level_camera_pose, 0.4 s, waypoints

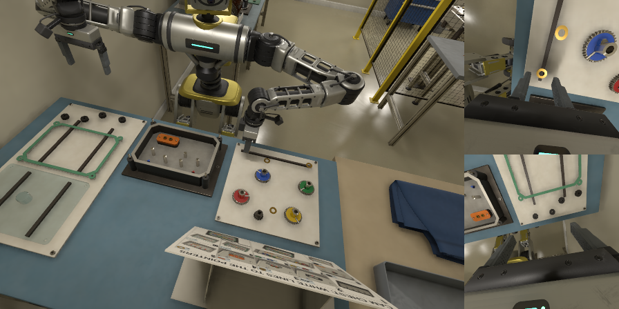R -404 434 672, -5 100 1, -97 -5 22, 110. L 128 647 576, 0 100 0, -22 0 -98, 43. Base. Camera 692, 8 77 63, 99 -11 0
R399608418495600501403495522110 L532662394500600500478500402043 B500500500

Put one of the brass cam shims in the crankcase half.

R399609418496600501402496521110 L532664394500600500479500402038 B499500500
